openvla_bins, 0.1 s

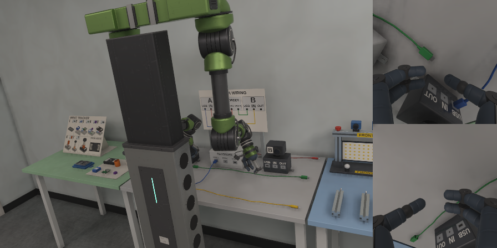R 340 245 1611, 22 90 38, -37 -29 88, 28, tips 0 -23 130, 12 22 131, -12 22 130. L 19 207 1913, 21 89 40, -96 26 -7, 29, tips 0 24 130, 12 -22 130, -12 -22 130. Base. Camera 1576, -15 -94 -29

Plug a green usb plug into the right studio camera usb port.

146 128 122 127 142 131 58 128 128 128 128 128 128 128 128 128 131 128 128 126 114 127 58 128 128 128 128 128 128 128 128 128 128 128 128
